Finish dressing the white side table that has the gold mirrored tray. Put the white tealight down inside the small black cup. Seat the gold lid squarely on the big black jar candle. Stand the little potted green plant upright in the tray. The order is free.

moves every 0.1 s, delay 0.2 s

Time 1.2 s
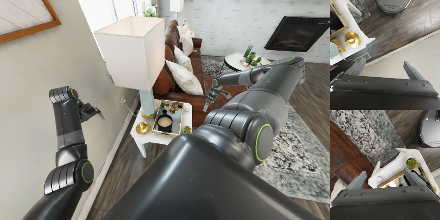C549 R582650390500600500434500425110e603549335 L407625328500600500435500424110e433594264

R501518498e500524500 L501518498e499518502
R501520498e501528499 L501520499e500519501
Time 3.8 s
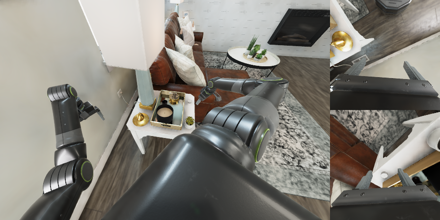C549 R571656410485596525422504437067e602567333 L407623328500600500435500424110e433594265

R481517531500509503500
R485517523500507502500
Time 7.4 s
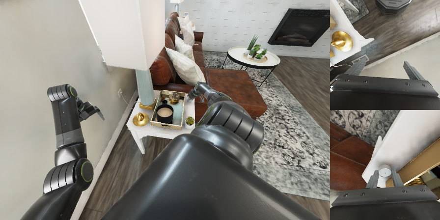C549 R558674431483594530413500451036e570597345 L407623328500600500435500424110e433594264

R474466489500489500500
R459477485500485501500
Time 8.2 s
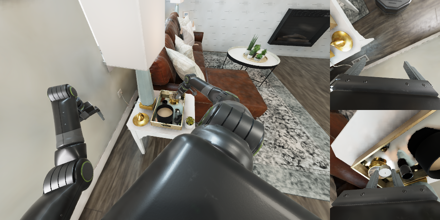C549 R527657422473594522438500422036e576594344 L407623328500600500435500424110e433594264

R453499490500485501500
R460503492500487501500
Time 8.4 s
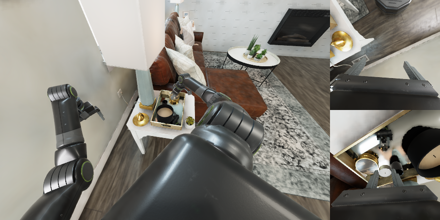C549 R515656420471594518449500414036e570597345 L407623328500600500435500424110e433594264

R476508494500491500500
R491511496
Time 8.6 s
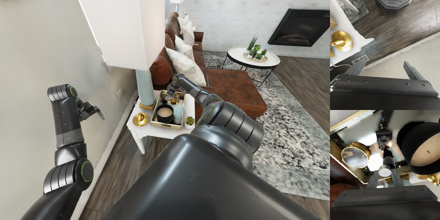C549 R505656418468594514458500409036e563600346 L407623328500600500435500424110e433594264

R498507498500499500500
hold
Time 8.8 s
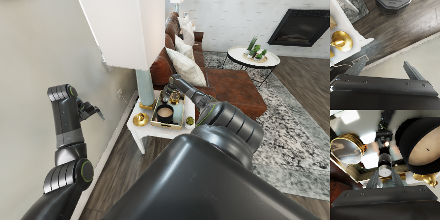C549 R501659417468594512464500407036e558603347 L407623328500600500435500424110e434594264

hold
hold
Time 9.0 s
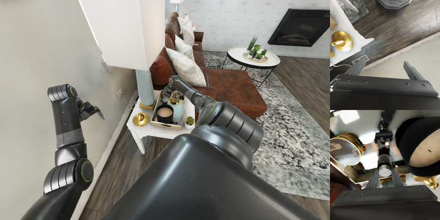C549 R501660417468594512464500407036e556603346 L407623328500600500435500424110e433594264

hold
hold
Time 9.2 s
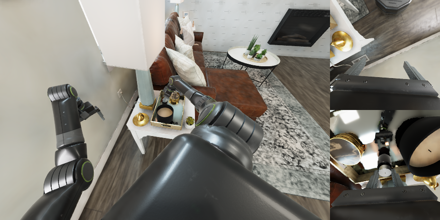C549 R501660417468594512464500407036e556603347 L407623328500600500435500424110e433594264

hold
R500503499
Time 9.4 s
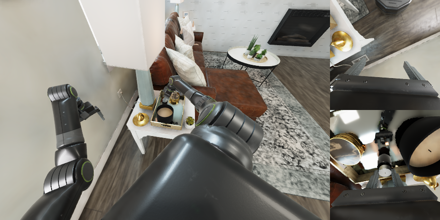C549 R501660417468594512464500407036e556603347 L407623328500600500435500424110e433594264

R500507499
R500507499
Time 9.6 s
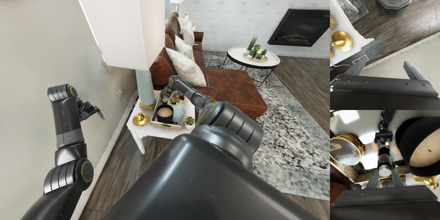C549 R501660417468594512464500407036e556603347 L407623328500600500435500424110e433594264

R500505499
hold
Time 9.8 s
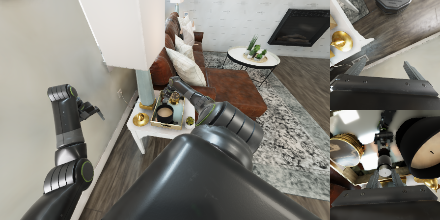C549 R501663417468594512464500407036e555604346 L407623328500600500435500424110e433594264

hold
hold
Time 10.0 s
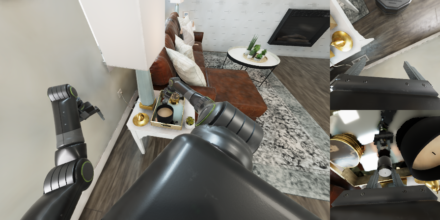C549 R501664417468594512464500407036e555605346 L407623328500600500435500424110e433594264

R501499499500499500512
hold
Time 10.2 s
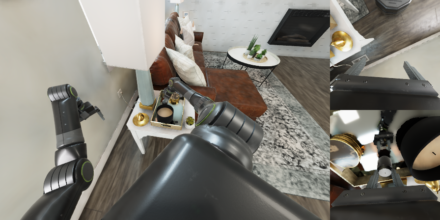C549 R501664417468594512464500407036e555605346 L407623328500600500435500424110e433594264

hold
hold
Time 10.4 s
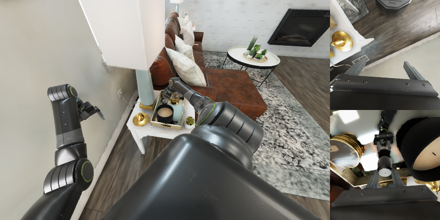C549 R501664417468594512465500406039e554605346 L407623328500600500435500424110e433594264

R500498498
hold
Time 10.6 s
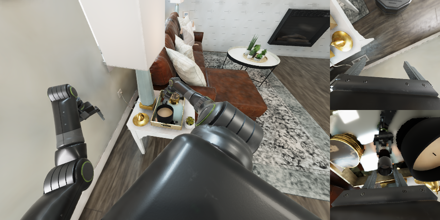C549 R501664417468594512465500406048e554605346 L407623328500600500435500424110e433594264

hold
hold
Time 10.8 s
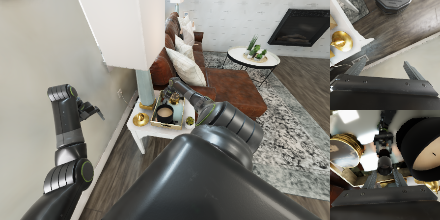C549 R501664417468594512465500406048e555605346 L407623328500600500435500424110e433594264

R502490498
R505479496
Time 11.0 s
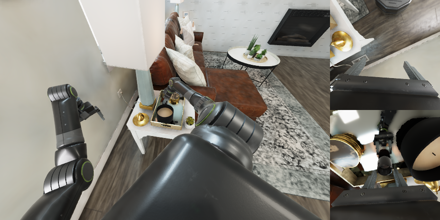C549 R501664417468594512465500406048e555605346 L407623328500600500435500424110e433594264

R510469493501499500500
R516464489500497501534
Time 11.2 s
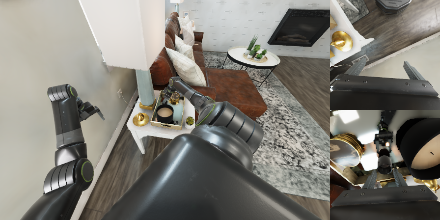C549 R501661417468594512465500406048e556604346 L407623328500600500435500424110e434594264

R524464484500496502500
R532470478500495502500
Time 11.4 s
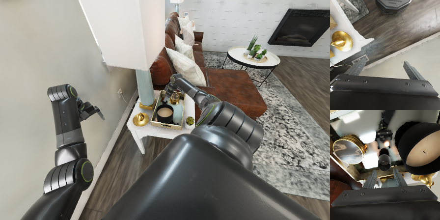C549 R504654415467594512466500406048e561602346 L407623328500600500435500424110e434594264

R537482473501494502500
R539492470501494503500
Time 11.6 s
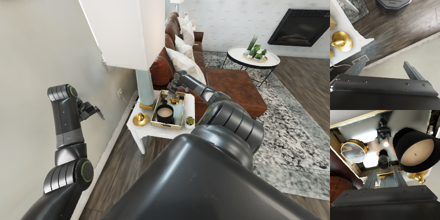C549 R510647411466593511469500405048e570596346 L407623328500600500435500424110e433594264

R540499468500493503500
R540502468500493503500
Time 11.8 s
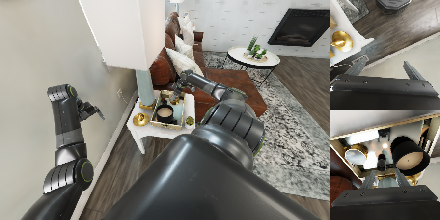C549 R520644404463592510474500403071e587584342 L407623328500600500435500424110e433594264

R540503469500494502500
R540503469500494502500
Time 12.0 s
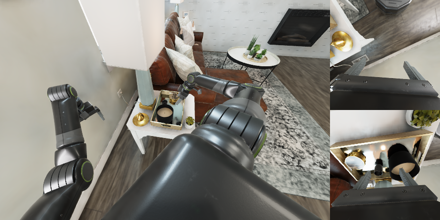C549 R527644399461592509478500402082e592579340 L407623328500600500435500424110e433594265

R540503467500493503500
R539504465500493503500
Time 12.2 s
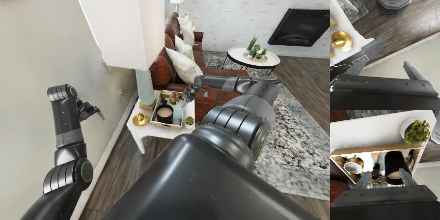C549 R536645392460591507483500402082e599568337 L407623328500600500435500424110e433594265

R534507462500494502500
R530509460500494502500
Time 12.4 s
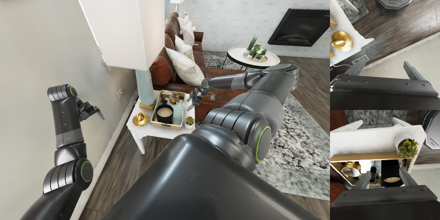C549 R546647384457590505489500401082e603550335 L407623328500600500435500424110e433594265

R523511462500494503500
R515512467500495502500
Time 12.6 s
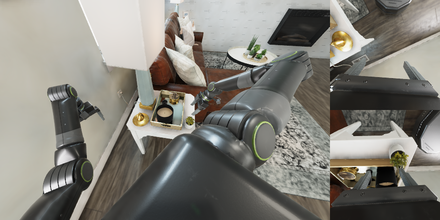C549 R552649377456590503492500400082e603546335 L407623328500600500435500424110e433594265

R506512479500497501500
R499510491500498501500
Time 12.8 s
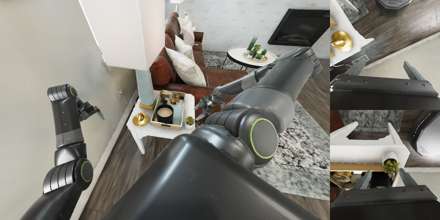C549 R556652370454589502496500400082e605543333 L407623328500600500435500424110e433594265

R497506497
hold
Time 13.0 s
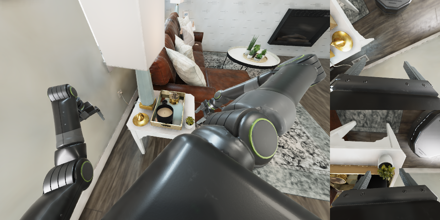C549 R557655367453588501498500400082e607546330 L407623328500600500435500424110e433594265

hold
hold
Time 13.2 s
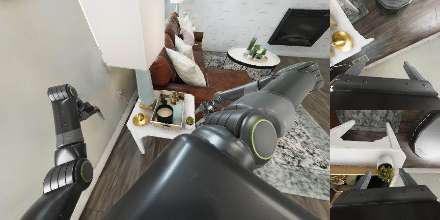C549 R556656366453588501499500400082e609551327 L407623328500600500435500424110e433594265

hold
R497506499
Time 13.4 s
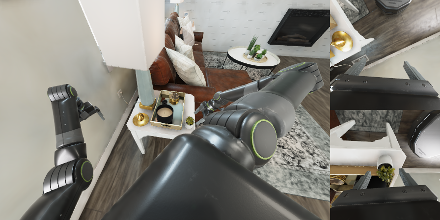C549 R556656366453588501499500400082e609551327 L407623328500600500435500424110e433594265

R492515499
R488522500
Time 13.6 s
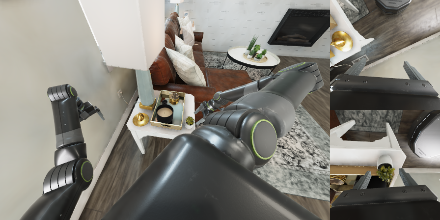C549 R556656366453588500499500400082e609551327 L407623328500600500435500424110e433594265

R487525500500500500497
R487524500
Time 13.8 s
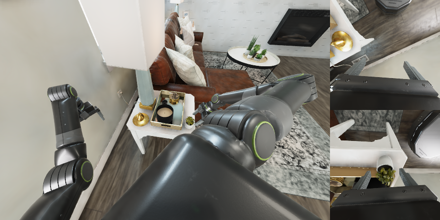C549 R554661366453588500499500400082e611559324 L407623328500600500435500424110e433594265

R488521499501500499496
R490517499
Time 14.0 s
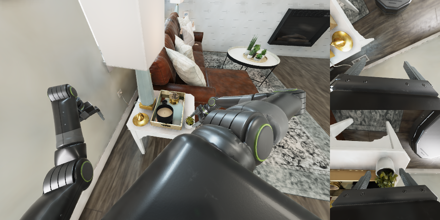C549 R550667367453588500499500400082e611570320 L407623328500600500435500424110e433594265

R492513499500501500497
R496507499
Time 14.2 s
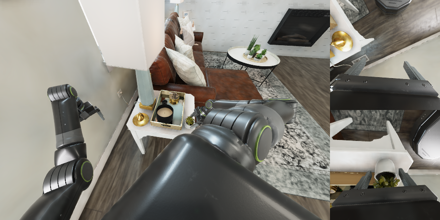C549 R547672367453588501499500400078e609582317 L407623328500600500435500424110e433594265

R499502499500500500497
hold
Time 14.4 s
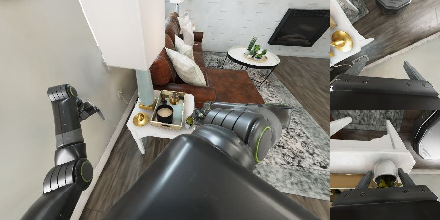C549 R546674367453588501498500400075e608584317 L407623328500600500435500424110e433594265

R500498499501500500497
hold
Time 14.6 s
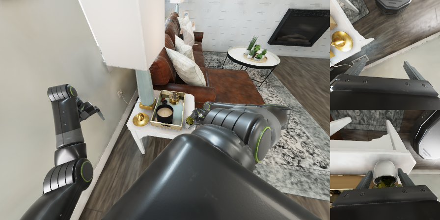C549 R546675367453588501498500400072e608585316 L407623328500600500435500424110e433594265

R501499499500500500497
hold
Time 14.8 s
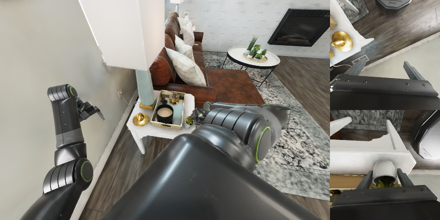C549 R546674367453588501498500400069e608585316 L407623328500600500435500424110e433594265

R500499499
R500499499500500500497
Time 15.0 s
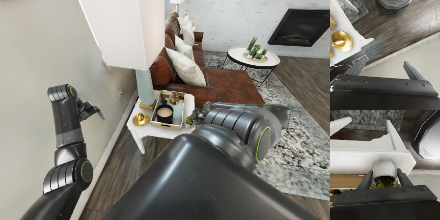C549 R546674367453588501498500400067e608585316 L407623328500600500435500424110e433594265

hold
R500499499500500500496
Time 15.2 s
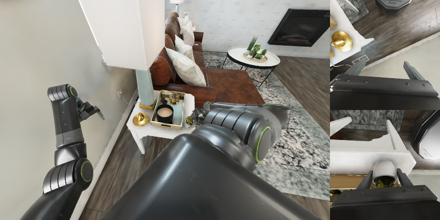C549 R546674367453588501498500400067e608585316 L407623328500600500435500424110e433594265

R500499498500500500508
R500498499500500500497
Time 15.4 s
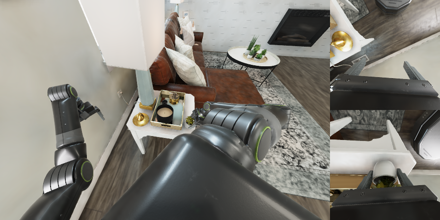C549 R546674367453588501499500400063e608585316 L407623328500600500435500424110e433594265

R500490499
R500479499
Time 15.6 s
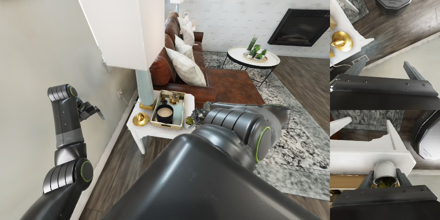C549 R546675367453588501498500400063e608585316 L407623328500600500435500424110e433594265

R500468501
R499460506
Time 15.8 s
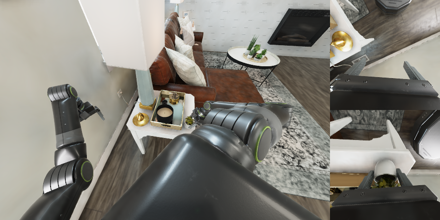C549 R546670367453588501498500400063e609580318 L407623328500600500435500424110e433594265

R497464520
R493474535
